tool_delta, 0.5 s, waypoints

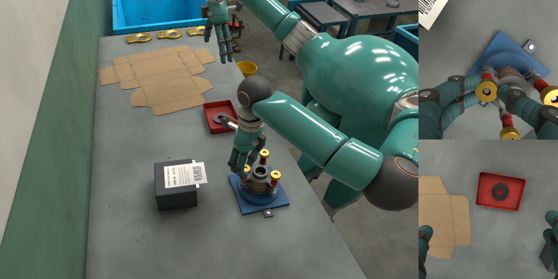R 16 444 875, 0 100 0, 41 0 -91, 126, tips 0 -75 146, 12 74 147, -12 74 147. L 88 596 508, -1 100 -1, 68 1 73, 16, tips 0 17 145, 12 -16 146, -12 -17 146. Base. Camera 715, -1 70 72, 100 1 0

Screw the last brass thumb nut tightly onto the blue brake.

R500500500 L496499500500500624486t500498499i500502500m500501500 B500500500
